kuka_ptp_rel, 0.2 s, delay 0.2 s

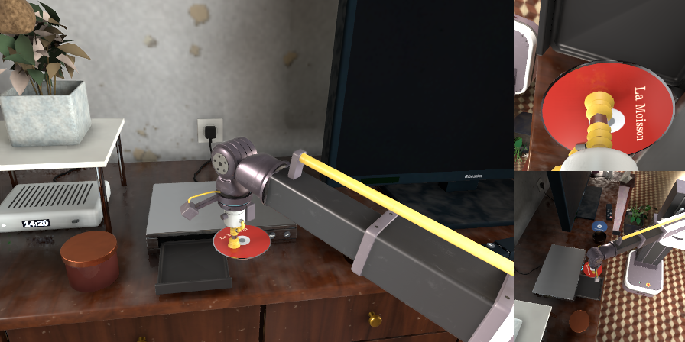R joints 46 99 144 158 0 -99 98, 583 -559 69, 0 0 -100, 58 -82 0, 0. Torso joints 690. Camera 614 97 550, -10 -90 -43, -100 9 3

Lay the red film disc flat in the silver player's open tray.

PTP_REL {A1 -1.63, A2 -0.79, A3 10.8, A4 10.7, A5 0.01, A6 0.80, A7 1.63}
